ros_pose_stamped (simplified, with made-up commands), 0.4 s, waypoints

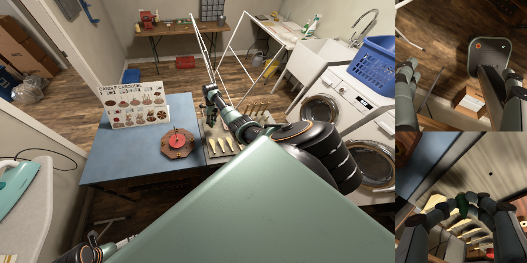R 485 -451 906, -27 7 -96, 35 -92 -17, 13, tips 0 -15 145, 12 14 146, -12 16 146. L 226 256 924, 0 4 -100, -3 -100 -4, 126, tips 0 75 145, 12 -74 147, -12 -74 147. Base. Camera 110 -45 1597, 45 -35 -82, -61 -79 0
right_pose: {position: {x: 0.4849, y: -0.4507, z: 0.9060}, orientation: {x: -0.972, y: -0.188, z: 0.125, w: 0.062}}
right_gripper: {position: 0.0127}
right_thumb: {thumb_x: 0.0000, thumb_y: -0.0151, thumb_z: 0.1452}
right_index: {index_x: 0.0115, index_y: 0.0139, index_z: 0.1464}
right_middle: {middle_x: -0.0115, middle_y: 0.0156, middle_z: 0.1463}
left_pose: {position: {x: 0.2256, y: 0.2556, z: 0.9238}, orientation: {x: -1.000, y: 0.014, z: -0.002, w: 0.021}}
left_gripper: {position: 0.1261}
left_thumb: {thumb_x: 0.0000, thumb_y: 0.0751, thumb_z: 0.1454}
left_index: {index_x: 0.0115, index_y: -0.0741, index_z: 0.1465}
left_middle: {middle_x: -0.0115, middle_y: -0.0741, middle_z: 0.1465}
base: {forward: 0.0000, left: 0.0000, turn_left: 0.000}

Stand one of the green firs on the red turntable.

right_pose: {position: {x: 0.5431, y: -0.3653, z: 0.9059}, orientation: {x: -0.978, y: -0.168, z: 0.110, w: 0.053}}
right_gripper: {position: 0.0000}
right_thumb: {thumb_x: 0.0000, thumb_y: -0.0105, thumb_z: 0.1435}
right_index: {index_x: 0.0115, index_y: 0.0125, index_z: 0.1461}
right_middle: {middle_x: -0.0115, middle_y: 0.0108, middle_z: 0.1446}
